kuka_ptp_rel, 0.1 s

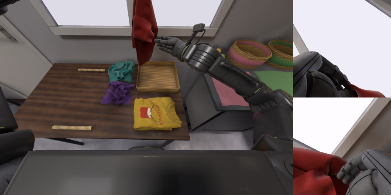R joints 59 49 -55 127 27 -48 155, 543 -49 1114, 36 93 0, 88 -34 -32, 32, tips 12 17 104, 17 62 105, 4 62 105, -10 63 102, -23 64 91. L joints 116 38 -86 104 26 -45 79, 607 29 1336, 81 -35 -47, -43 19 -88, 0, tips 13 -33 103, 18 -45 105, 3 -44 105, -11 -39 102, -23 -41 92. Torso joints 677. Base. Head 0 58. Camera 123 0 1333, 53 0 -85, 0 -100 0

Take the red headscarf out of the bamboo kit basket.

R: PTP_REL {A1 0.27, A2 -1.44, A3 -0.26, A4 -0.96, A5 -0.45, A6 -0.44, A7 -0.19}
R: GRIP(32.5)
